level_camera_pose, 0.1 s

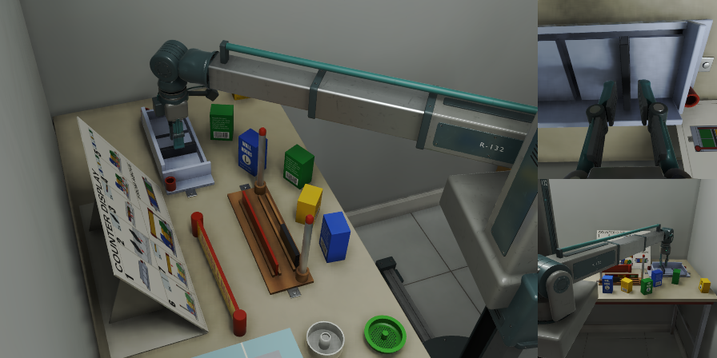R -184 1034 1146, 0 100 0, 35 0 -94, 24. Base. Camera 1963, 3 71 70, 100 -4 0
R454758536500600500535500406024 B500500500

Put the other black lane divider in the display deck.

R457755530500600500545500411024
